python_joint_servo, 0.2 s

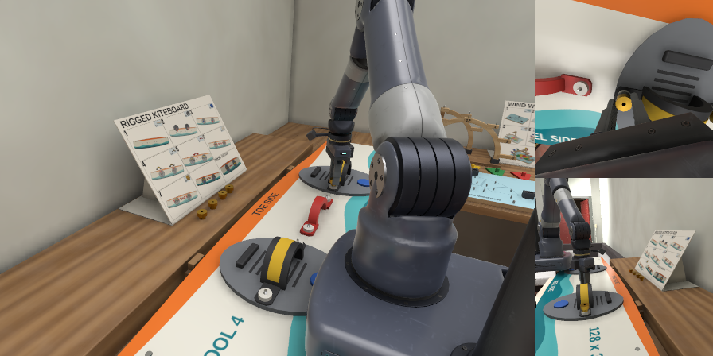R joints 65 54 79 0 47 -94, 270 -456 54, 0 0 -100, 47 -88 0, 27. Torso joints 594. Base. Camera 83 482 477, 37 -83 -42, -91 -42 3
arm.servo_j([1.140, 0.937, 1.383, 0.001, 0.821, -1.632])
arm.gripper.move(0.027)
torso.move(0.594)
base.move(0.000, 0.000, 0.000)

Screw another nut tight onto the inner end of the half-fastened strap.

arm.servo_j([1.140, 0.938, 1.383, 0.001, 0.820, -1.127])
arm.gripper.move(0.015)
